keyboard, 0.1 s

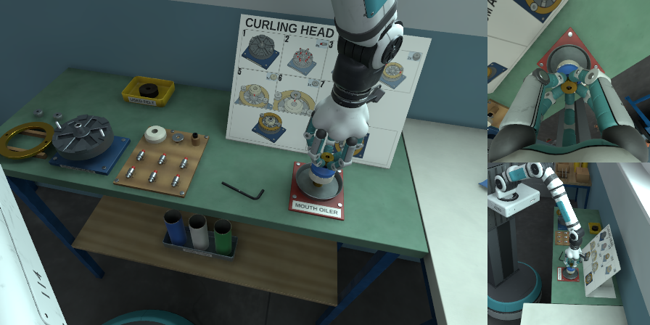R 188 443 412, 0 100 0, -31 0 -95, 21, tips 0 -20 147, 18 -10 147, 12 15 147, -9 15 146, -18 -2 146. Base. Camera 542, 2 75 66, 100 -3 0

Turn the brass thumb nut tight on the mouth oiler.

> x14 thumb 0 -5 2 index 6 -7 4 middle 7 4 4 ring 0 6 3 little -8 4 4
